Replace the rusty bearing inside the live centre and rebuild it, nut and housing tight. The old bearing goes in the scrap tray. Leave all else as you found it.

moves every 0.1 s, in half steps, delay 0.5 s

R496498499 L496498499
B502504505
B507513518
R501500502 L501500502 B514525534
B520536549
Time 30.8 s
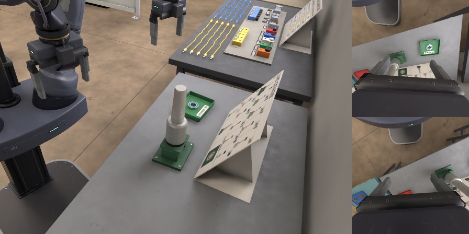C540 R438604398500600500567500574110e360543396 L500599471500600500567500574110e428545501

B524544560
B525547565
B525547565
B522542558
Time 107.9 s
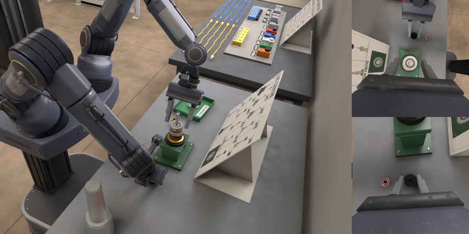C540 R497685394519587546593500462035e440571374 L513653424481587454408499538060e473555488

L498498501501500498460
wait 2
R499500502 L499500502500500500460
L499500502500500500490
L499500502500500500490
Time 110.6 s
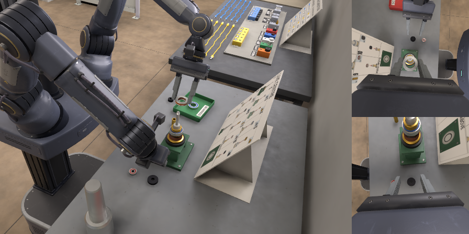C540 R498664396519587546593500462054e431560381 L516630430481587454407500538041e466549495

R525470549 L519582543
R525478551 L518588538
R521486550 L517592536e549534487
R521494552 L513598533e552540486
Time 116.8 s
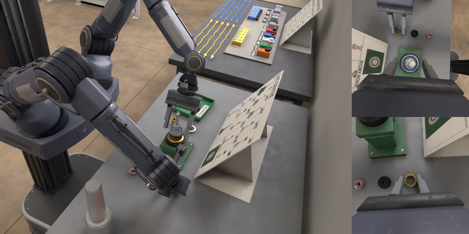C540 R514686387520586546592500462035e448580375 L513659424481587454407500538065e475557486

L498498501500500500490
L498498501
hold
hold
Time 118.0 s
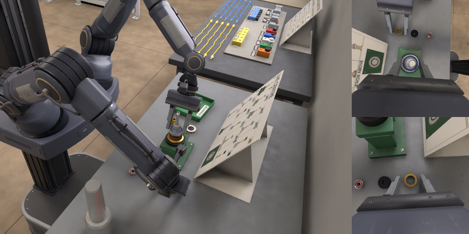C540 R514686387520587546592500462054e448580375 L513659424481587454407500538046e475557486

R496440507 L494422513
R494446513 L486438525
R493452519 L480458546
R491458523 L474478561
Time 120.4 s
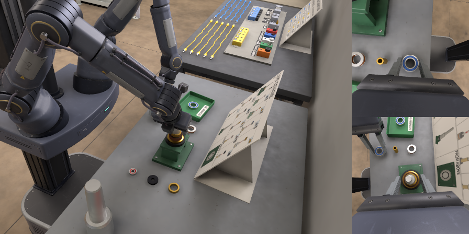C540 R514660426519587546592500462054e441559395 L495685470481587454407500538046e484559509

R498500499500500500460
R498500499500500500460
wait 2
L499500502
hold
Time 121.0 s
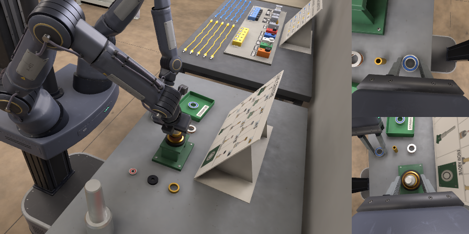C540 R514662426519587546592500462054e442560395 L495686470481587454407500538046e486560509

R498498501500500500460
R498498501500500500463 L498498499
hold
hold
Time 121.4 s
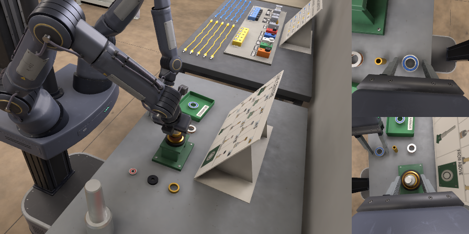C540 R514662426519587546592500462054e442560395 L495686470481587454407500538065e486560509

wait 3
R498484501 L498488499
R498466501 L498474501
R498438501 L501460502
R498418501 L507452506
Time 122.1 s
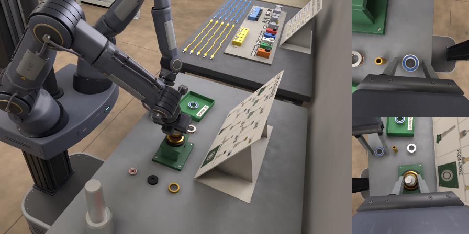C540 R514662426519587546592500462035e442560395 L495686470481587454407500538065e486560509

R498406501 L514452510
R499406498 L522460517
R498420487 L531474521
R497438474 L540484526
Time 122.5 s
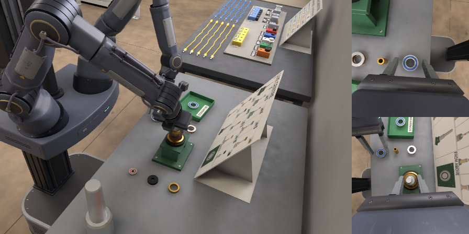C540 R514657426519587546592500461035e440559396 L495682471481587454407500538065e484558509

R495460451 L555492534
R491480429 L567498542
R488502418 L577502551
R489522416 L579504552
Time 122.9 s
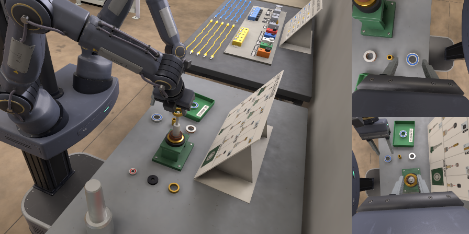C540 R514637426519587546592500462035e432553398 L499673473481587454407500538065e476553511

R489544414 L577506551
R491560414 L570508545
R492570421 L554516536
R491578424 L540524528
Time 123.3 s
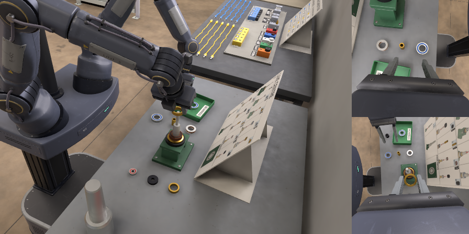C540 R513630416519587546592500462035e427551395 L511672480481587454407500538065e479555512

R490582426 L525526515
R491580431 L510522507
R491584437 L501512502
R493586446
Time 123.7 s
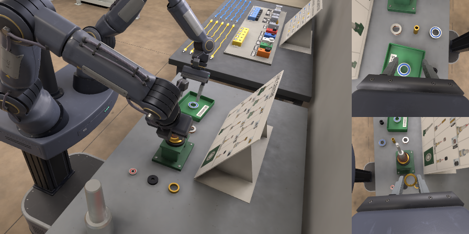C540 R511638397519587546592500462035e429555388 L528673491481587454407499538065e488562513

R493592459
R496594472
R498576485
R498558493
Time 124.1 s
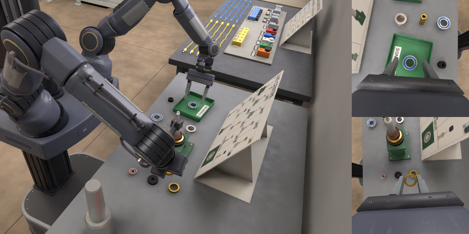C540 R508659379519586546592500462035e436564379 L534679495481587454407500538065e494568514

R499532498
R498518499500500500519
R498506501
R498500501
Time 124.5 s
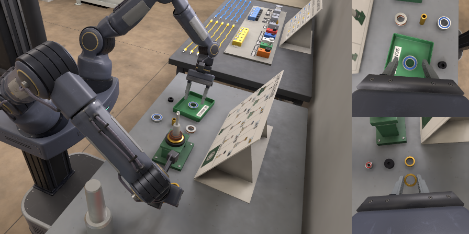C540 R507679371519586547592500462035e442575372 L534679494481587454407500538065e495569514

hold
hold
hold
hold
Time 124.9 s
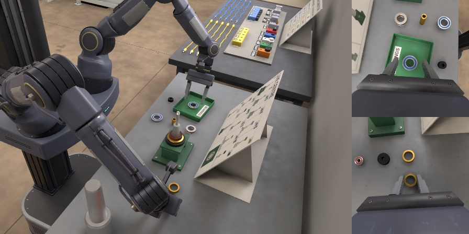C540 R508686371519586546592500462035e445581369 L534679494481587454407500538065e494568514

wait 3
R498500499
hold
R498498499
R498498499
hold
R498496499
R498486501
R498472501
R497452503
R498436506500500500511
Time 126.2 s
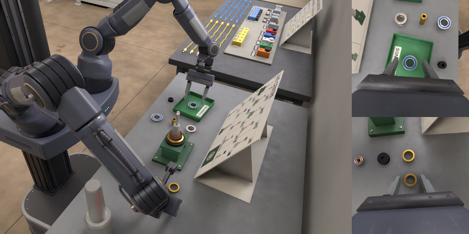C540 R507686371519586546592500462054e445581369 L534679494481587454407500538065e494568514

R500432515
R498438522
R496446536
R497454547
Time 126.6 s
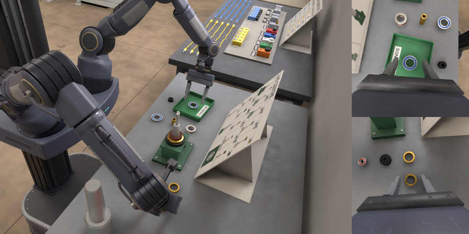C540 R507682371519586546592500462054e444579370 L534679494481587454407500538065e494568514

R497466560
R496474572
R494476586
R495478598
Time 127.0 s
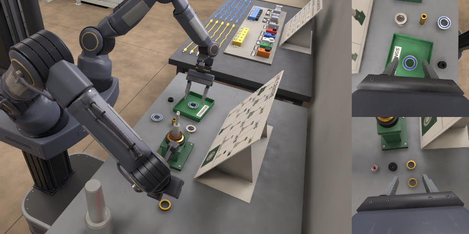C540 R507668374519587546592500462065e440571374 L534679494481587454407500538065e494568514

R499482604
R506486602
R515492598
R522502592
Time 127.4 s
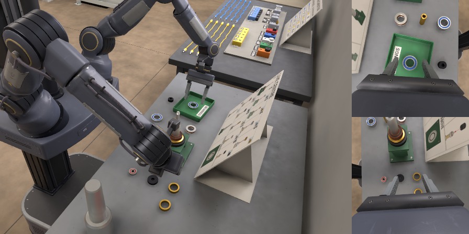C540 R507661388519587546592500462065e436564380 L534679494481587454407500538065e495569514

R520516574
R518526553
R511528532
R502524513
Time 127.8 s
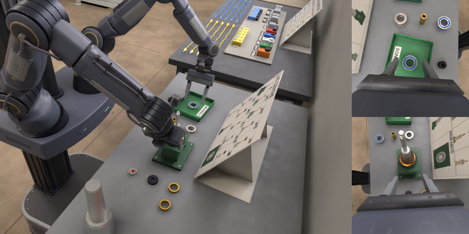C540 R508658408519587546592500462065e435558389 L534679495481587454407500538065e495569514

R499514502
R498504499
hold
R498498499500500500460
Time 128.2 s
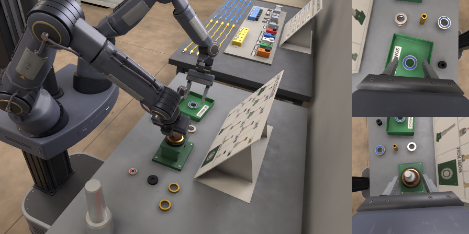C540 R513662425519587546592500462065e441560395 L534679495481587454407500538065e495569514

R498498499500500500460
R498498499500500500460
hold
hold
R498498499501500498460
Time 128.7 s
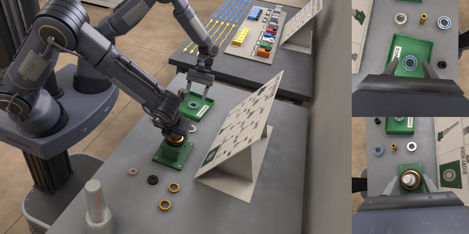C540 R514665426519587546592500462065e444561396 L534679495481587454407500538065e495569514

R498498499500500500490
R498498499500500500490
R498500499500500500490
hold
hold
